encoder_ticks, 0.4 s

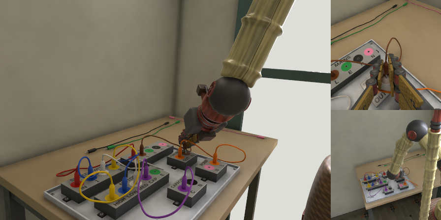R joints -44 15 28 118 -88 50 -24, 516 175 72, 66 -42 -62, -53 -85 0, 10. Torso joints 140. Camera 107 737 316, 65 -73 -22, -74 -67 6
1548,2220,2361,3394,1043,2612,1770,10,140

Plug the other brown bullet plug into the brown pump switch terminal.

1590,2201,2301,3415,1161,2499,1613,6,140
